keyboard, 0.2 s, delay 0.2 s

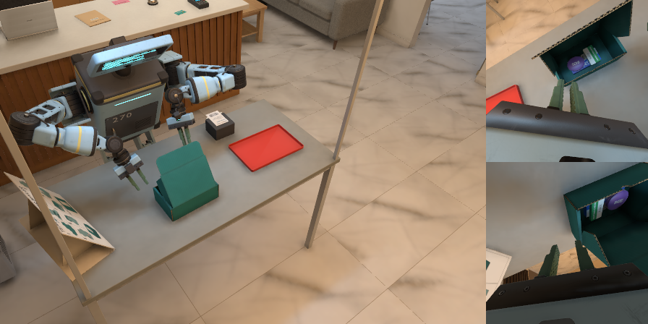R -376 1206 1092, 49 84 -25, 76 -26 59, 32. L -203 1132 1283, 27 84 -47, -95 31 1, 13. Base. Camera 2178, 3 70 72, 100 -4 0

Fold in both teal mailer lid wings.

R> d26 f8 s31 i8 q3 l2 z15 L> a13 r21 s23 i4 e12 l8 x13
